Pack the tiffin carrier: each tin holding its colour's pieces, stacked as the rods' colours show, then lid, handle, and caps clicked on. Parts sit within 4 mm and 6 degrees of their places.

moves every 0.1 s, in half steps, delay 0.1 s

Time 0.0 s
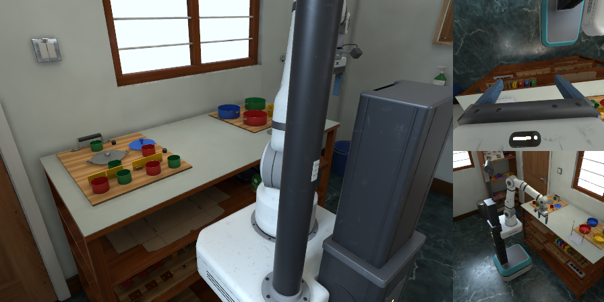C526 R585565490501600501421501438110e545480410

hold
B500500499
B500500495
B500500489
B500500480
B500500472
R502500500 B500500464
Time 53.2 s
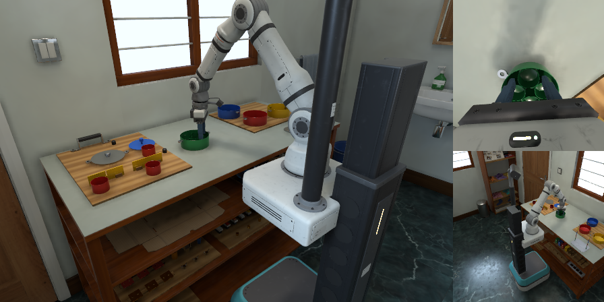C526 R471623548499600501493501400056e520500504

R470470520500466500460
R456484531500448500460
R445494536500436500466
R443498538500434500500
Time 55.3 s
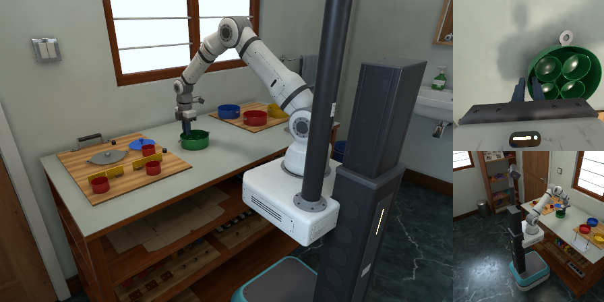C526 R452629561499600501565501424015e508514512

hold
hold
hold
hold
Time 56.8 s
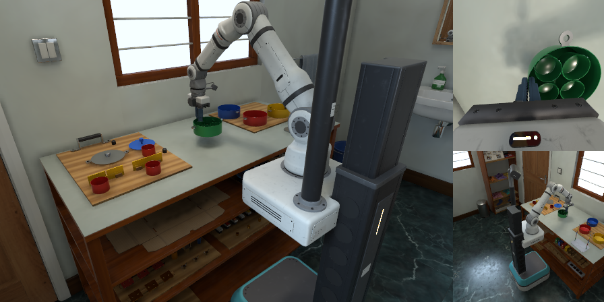C526 R470612567499600501565502424004e522502509

R608430536
R608432536
R608434536
R610436536
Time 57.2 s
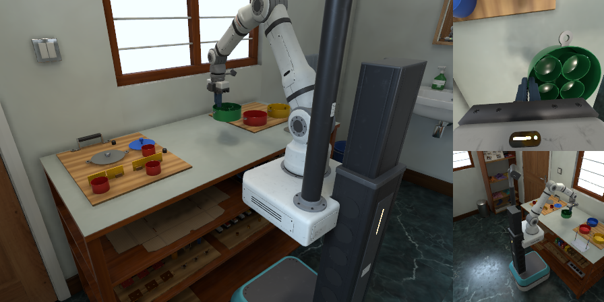C526 R492598575499600501564502424004e537494507

R610438538
R612438538498502500500
R612440538
R613442538
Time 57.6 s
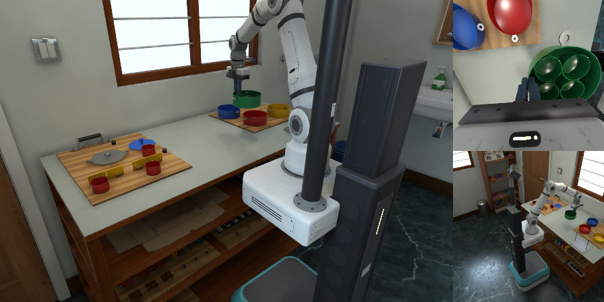C526 R515585583499600501564502423004e549489504

R613444540
R613446540500502498500
R613450540
R615452541
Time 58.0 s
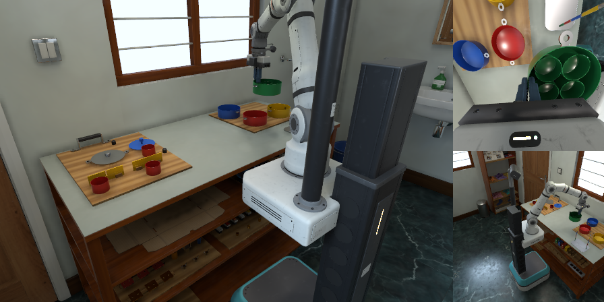C526 R539574591499600501564502423004e558488504

R617456541
R619460541
R617470541
R612482538500502498500
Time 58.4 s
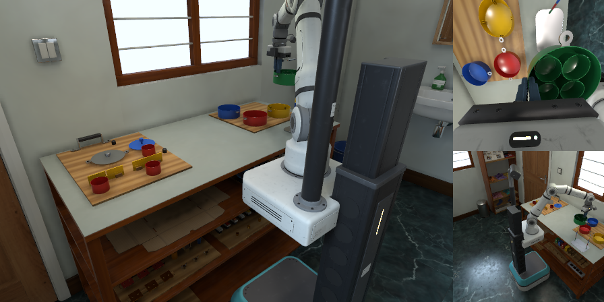C526 R564565600499600501563502423004e566489508

R594500533
R572514523
R543526513
R520530505
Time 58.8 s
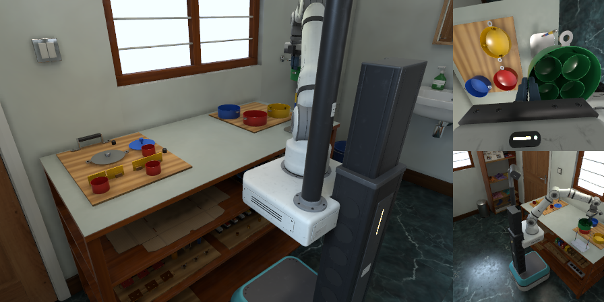C526 R584564607499600502563502422004e574494515

R506518500
R502504500
hold
hold
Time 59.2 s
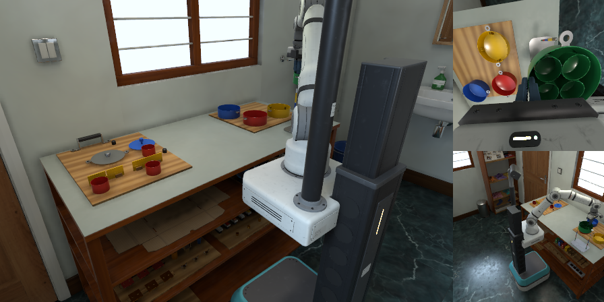C526 R587569608499600502563502422004e575495516

R500510498
R500526498496500498500
R500538496
R500542496496498498500
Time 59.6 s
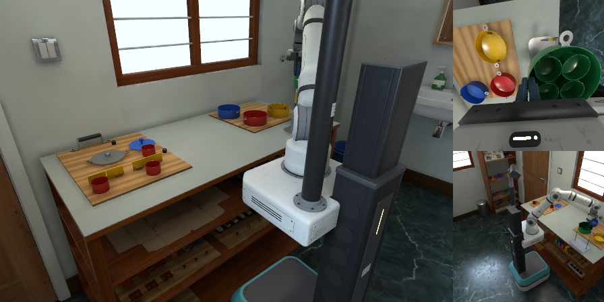C526 R587573608500600501563501422004e575495517

R502538494498498498500
R502532496
R502522498
R500516498498500498500
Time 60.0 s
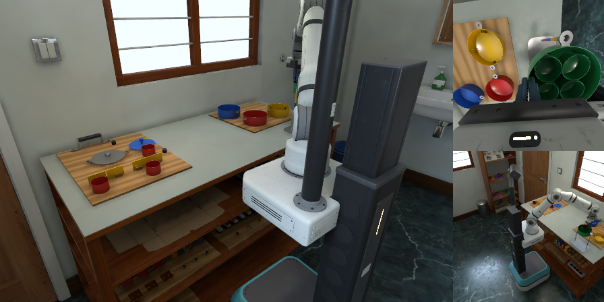C526 R587581607500600501563500423004e575497519

R500508498
hold
hold
hold
hold
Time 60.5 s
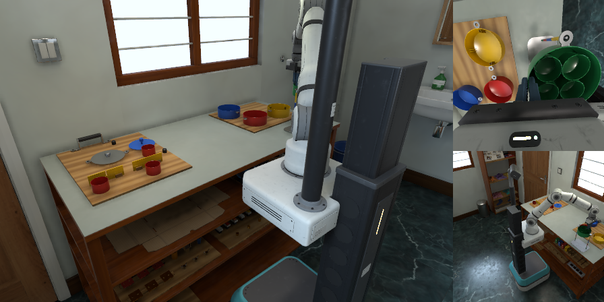C526 R587583607501600500563500423004e575497519

R500512500
R500528498
R500542498
R500546498
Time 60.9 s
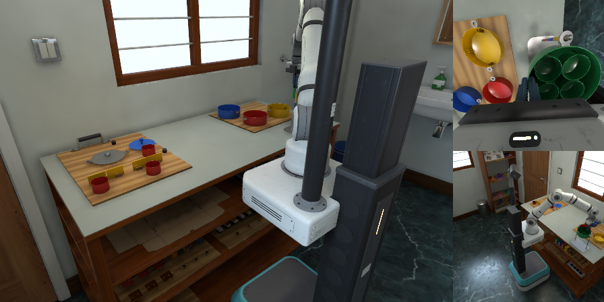C526 R587587607501600500563500423004e575498520

R500546498
R500546498
R500548500
R500548500
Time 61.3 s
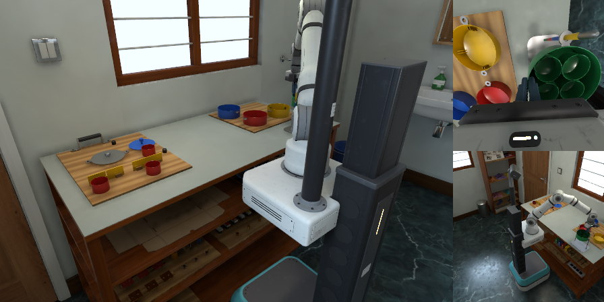C526 R587598607501600500563500423004e576500523

R500546498
R500546498
R500546498
R500548498
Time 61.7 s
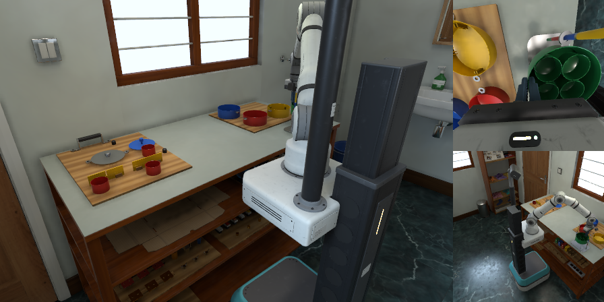C526 R587609607501600500563500423004e576504527

R500546498
R502546498
R502546498
R500542498
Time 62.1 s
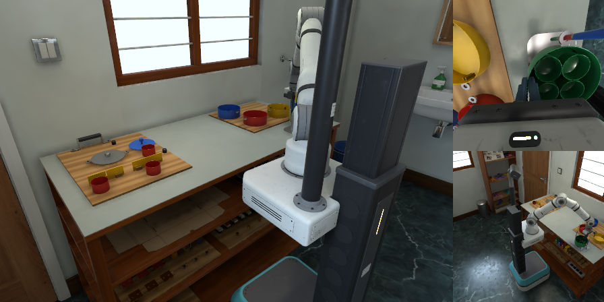C526 R588621607501600500564500423004e577509532

R500532498
R500522500
hold
R500500500
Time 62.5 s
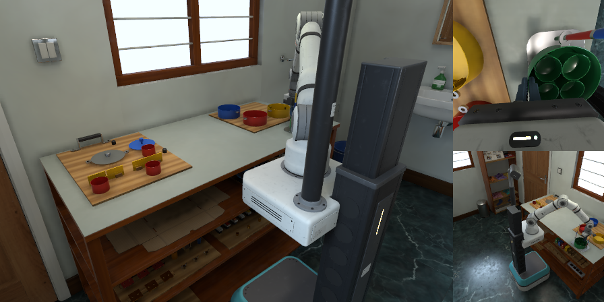C526 R587627607501600500563500423004e577511535

hold
hold
R500500498502500500510
R500500498502500500509
hold
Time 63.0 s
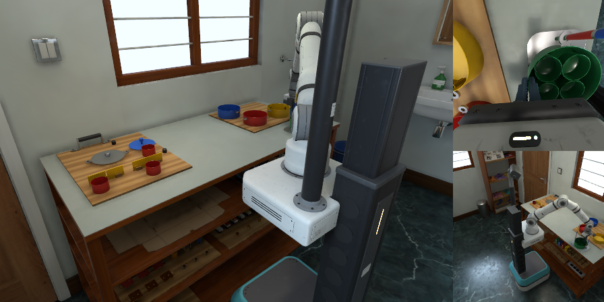C526 R587627607500600501564501423004e577511534

hold
R500488500
R500466500
R494452502
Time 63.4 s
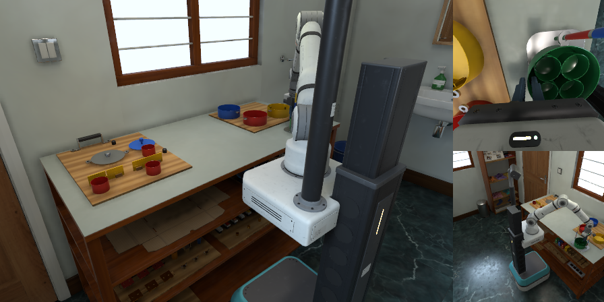C526 R588624607501600501563501423013e577510533

R484452501
R460460503500500500540
R427474505498500500540
R397484505498500500540
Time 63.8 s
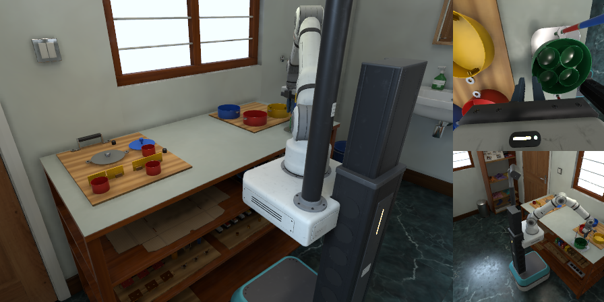C526 R579615608501600501563500423024e572506530

R378488501500500500540
R370490496500500500540
R368492494500500500532
R368494490
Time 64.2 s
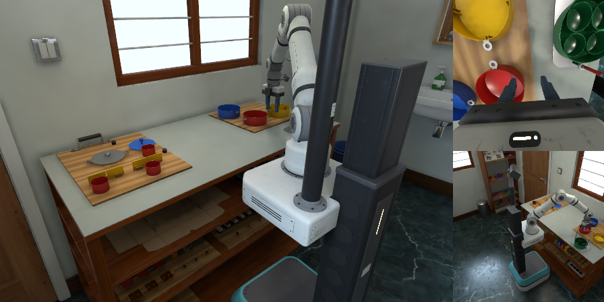C526 R556613608501600501563500423056e563505529

R369494484
R369494478
R370496472
R372496467
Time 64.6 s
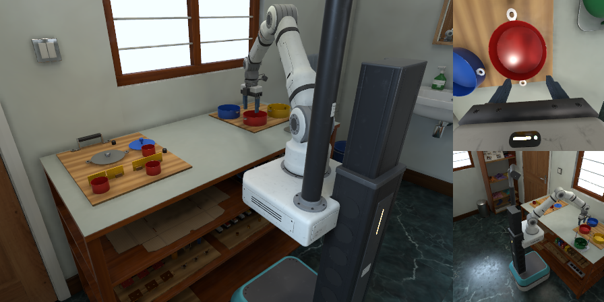C526 R527612604501600501563500423074e550505528

R375496461
R377498453500502502500
R380500445
R384498437
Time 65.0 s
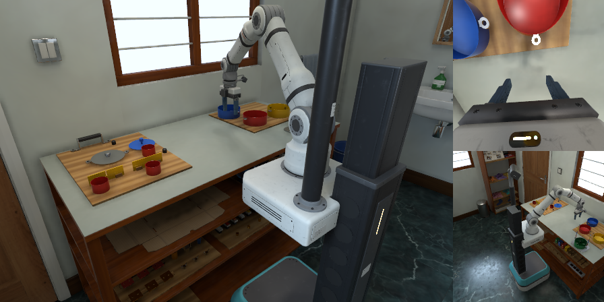C526 R501612595501600501563500422074e537506524

R387498432
R391500424
R398500416
R404500411
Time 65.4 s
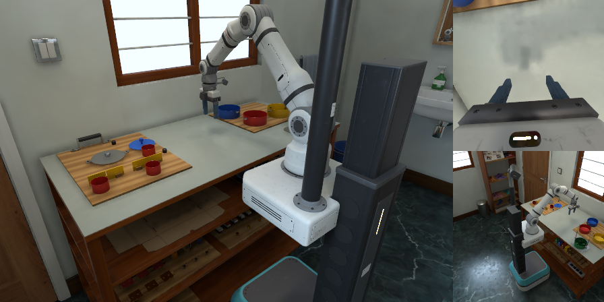C526 R477612579500600501563500422074e526505517

R409500405
R415502400
R422502394
R428502388
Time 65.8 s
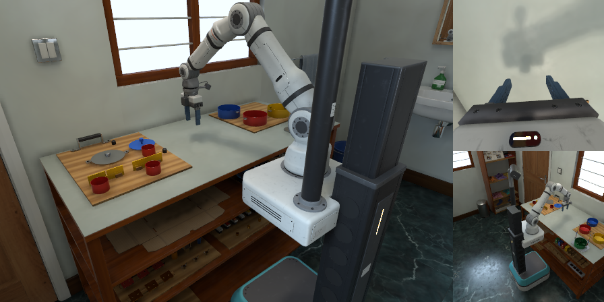C526 R458612559500600501563501422074e517504507

R434502385500502500500
R440504383
R445504380
R451506378
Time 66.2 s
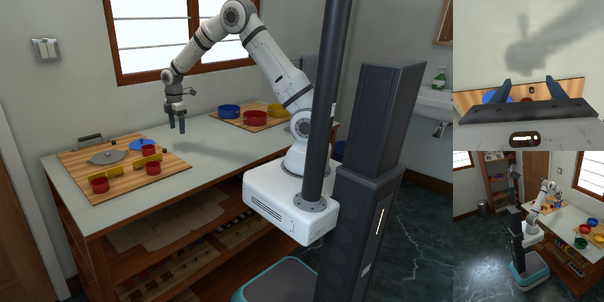C526 R444613534500600501562501421074e511502496

R457506377
R461508373
R465508371
R471510376
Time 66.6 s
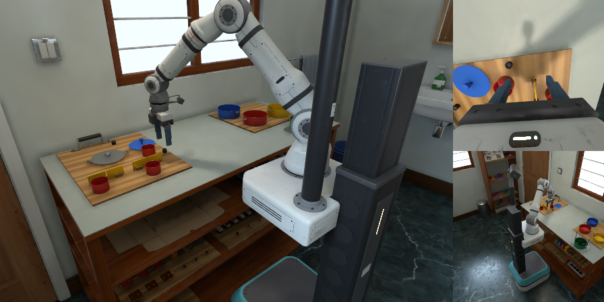C526 R434615504500600501562501421074e505501480

R476512386
R483514404
R489516431
R495514462500502502500
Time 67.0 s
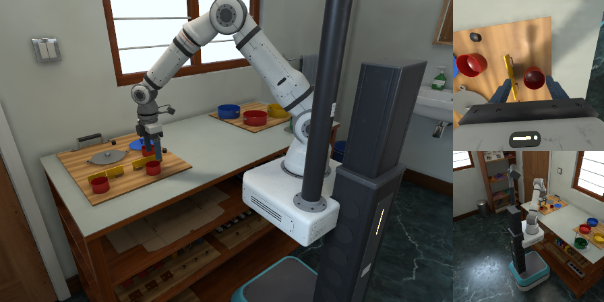C526 R431617484500600501562501421074e503501472

R497508486
hold
R500498500
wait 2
R500520500
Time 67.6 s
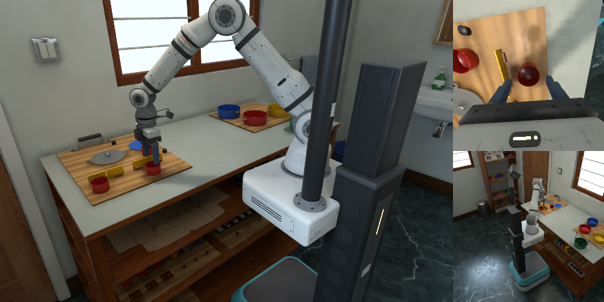C526 R430619481499600501561501421074e502502470

R500538500
R500544500
R500534500
R500520500
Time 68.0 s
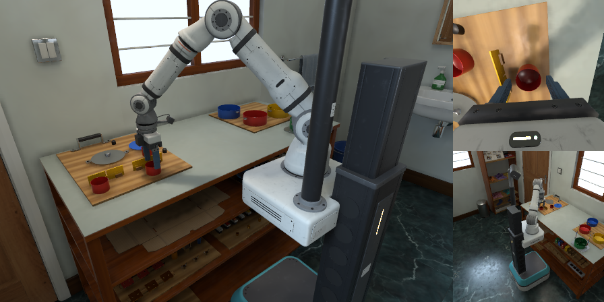C526 R430625481499600501561501421074e499504471

hold
hold
R500498500500500500473
hold
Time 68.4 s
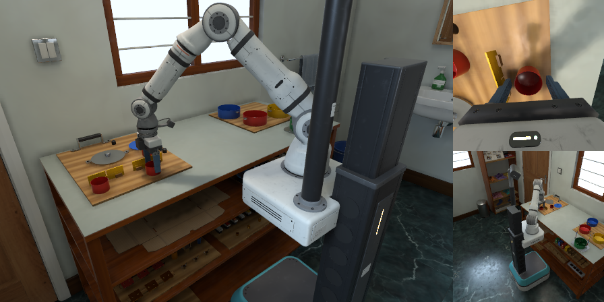C526 R430628481499600501561501421074e497506471

R500500500
hold
hold
hold
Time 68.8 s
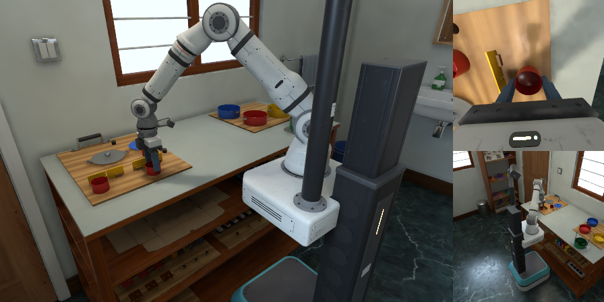C526 R430628481499600501561501421055e497506471

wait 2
R500480500
R502460502
R509452509
R523456518
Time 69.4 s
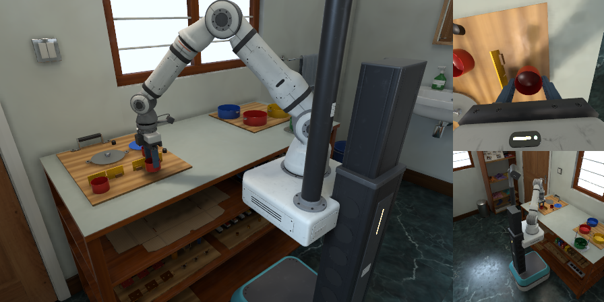C526 R431621482499600501561501421055e501502471

R547464538
R570472557
R585478572500498500500
R592480581
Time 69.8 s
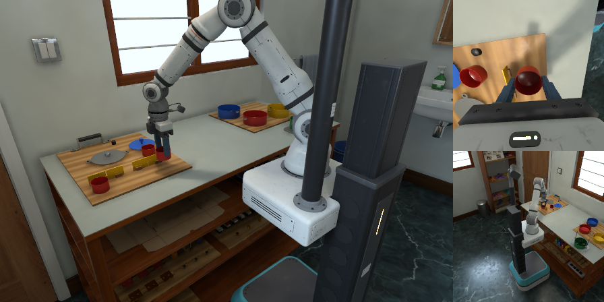C526 R441616491499600501561501421055e508497473

R594482585
R594486587
R592488589
R590488591500498498500
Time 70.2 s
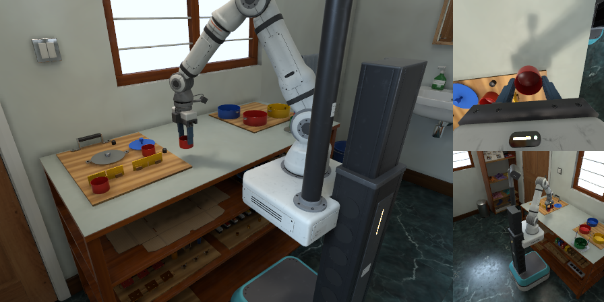C526 R461612509499600501562501422055e521490480

R587488593
R585490594
R585492598
R583492600
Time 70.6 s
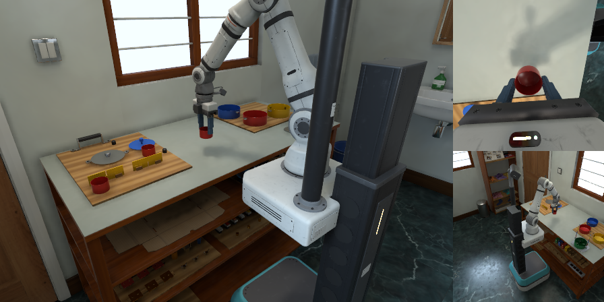C526 R482610532499600500563501422055e534487488

R579494602
R577494604
R574494606500498498500
R574496608
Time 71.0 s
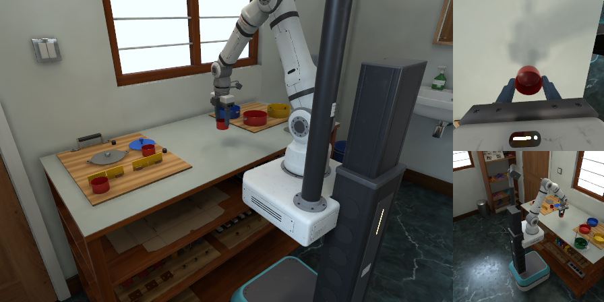C526 R496609551499600501563501422055e538488495

R572498610502498500500
R570498609
R566498613
R564500613
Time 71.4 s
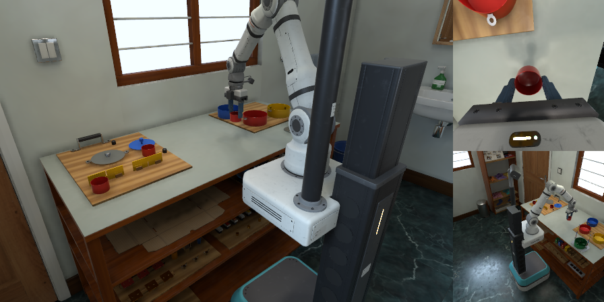C526 R512608573499600501564501423055e543491506

R562502615
R560504615502498498500
R554508608
R547512596
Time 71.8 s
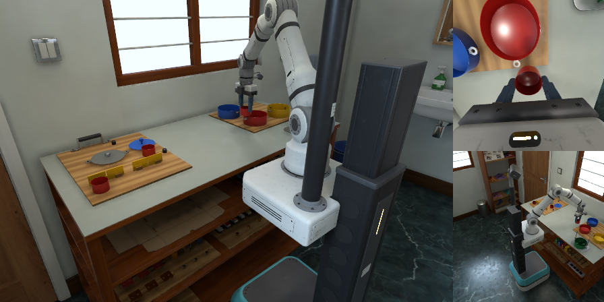C526 R525609597500600501564501424055e547499520

R533514571500500500500
R521516546
R510510523
hold
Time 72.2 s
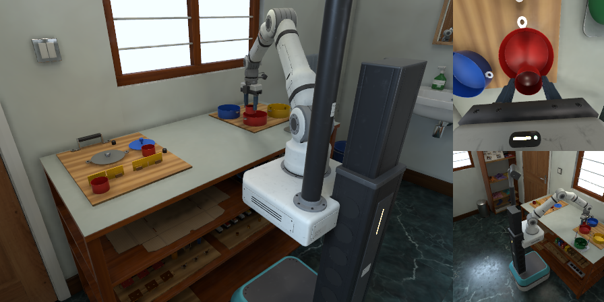C526 R531612611500600501564500424055e550508531

hold
hold
R498500500
hold
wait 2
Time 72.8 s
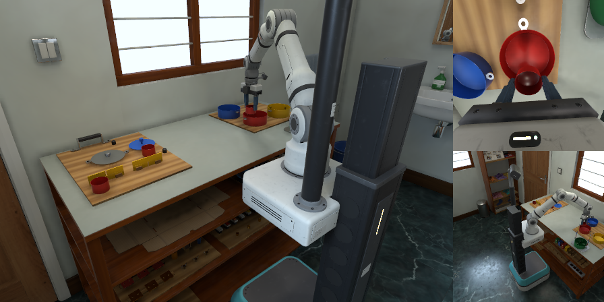C526 R531612611500600501564501424055e550509531

hold
R500512500
R500526500500498500500
R500538500
R500544498
R500546498
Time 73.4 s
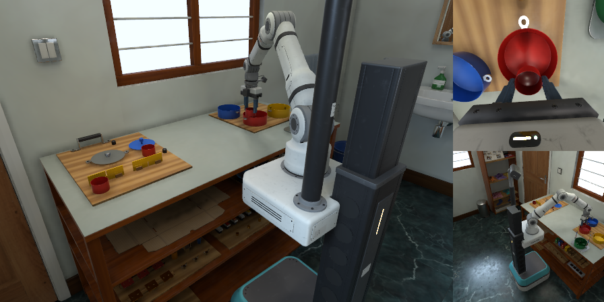C526 R531617611500600501565500424055e550511533

R500542500
R500532500
R500522498
R500510498
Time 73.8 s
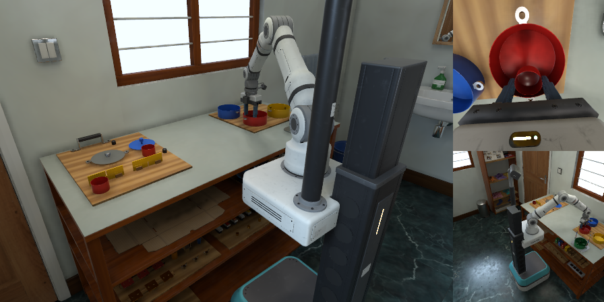C526 R531625611500600501565500424055e549515536

R500504500
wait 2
R502500500
R502498500
hold
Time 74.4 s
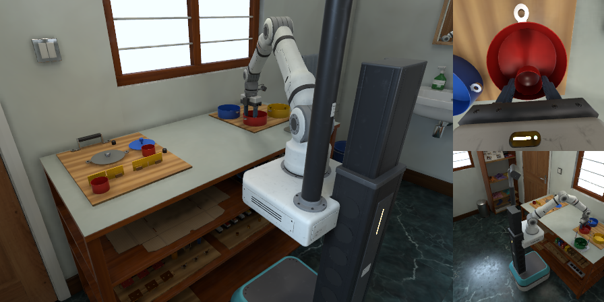C526 R531627611500600501565501424055e549515537

R502500500500500500510
R500500500502500500507
R500500500
R500500500500500500500
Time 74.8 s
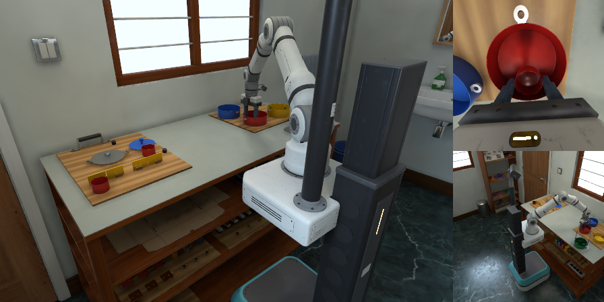C526 R531627611500600502565501424064e549515536

R500496500
R500478500
R500458498
R494448494500502500500
